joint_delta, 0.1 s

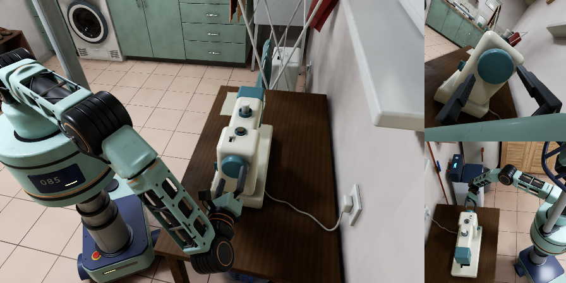R joints -33 82 3 58 69 104 170, 397 506 214, -84 54 0, 36 56 74, 80. Torso joints 248. Camera 874 324 829, -71 19 -68, 31 95 -5

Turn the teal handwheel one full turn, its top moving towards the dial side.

R492492502518503489498500
